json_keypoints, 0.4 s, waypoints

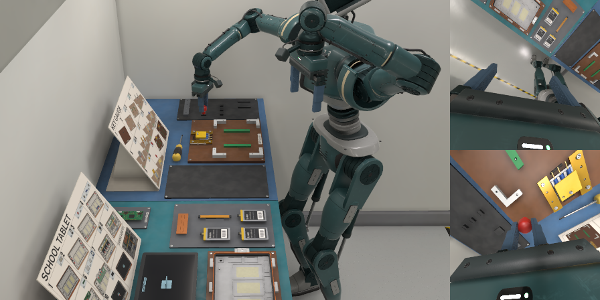R 375 -443 95, 0 0 -100, 70 71 0, 26. L 360 379 521, 0 0 -100, 0 -100 0, 110. Base. Camera 960 1428 1109, -29 -80 -53, -94 34 0
{"right": {"points": [375.1, -442.7, 215.0, 358.7, -459.8, 95.1, 391.0, -426.8, 94.9]}, "left": {"points": [359.5, 378.5, 641.0, 359.6, 313.6, 521.0, 359.5, 443.6, 521.1]}, "base": [0.0, 0.0, 0.000]}

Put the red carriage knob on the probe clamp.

{"right": {"points": [409.4, -376.1, 215.7, 409.5, -386.6, 95.7, 409.5, -366.3, 95.6]}, "left": {"points": [359.5, 378.6, 641.0, 359.5, 313.6, 521.0, 359.5, 443.6, 521.0]}, "base": [-0.1, 0.0, 0.000]}
